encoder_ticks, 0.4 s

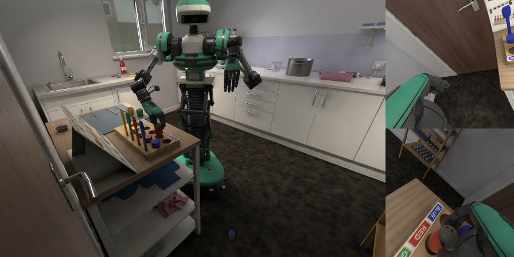R joints 47 21 -42 70 63 -68 -38, 567 -73 946, 0 -1 -100, 46 89 -1, 38, tips 15 20 124, 23 73 126, 6 73 125, -10 43 56, -22 42 51. L joints 19 40 0 132 39 -104 27, 420 267 1128, 0 0 -100, -100 0 0, 96, tips 15 12 123, 21 -106 124, 4 -106 125, -13 -107 122, -28 -104 102. Torso joints 376. Base. Camera 1315 304 1347, -86 -22 -46, -23 97 -3
2584,2285,1574,2847,2769,1280,1616,38,15,20,124,23,73,126,6,73,125,-10,43,56,-22,42,51,2264,2507,2052,3554,2496,863,2351,96,15,12,123,21,-106,124,4,-106,125,-13,-107,122,-28,-104,102,376,0,0,2048

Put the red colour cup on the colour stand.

2584,2277,1581,2815,2785,1287,1591,23,16,33,122,23,65,124,6,67,124,-10,44,56,-21,41,51,2264,2507,2053,3554,2497,863,2351,96,15,12,123,21,-106,124,4,-106,125,-13,-107,122,-28,-104,102,376,0,0,2048
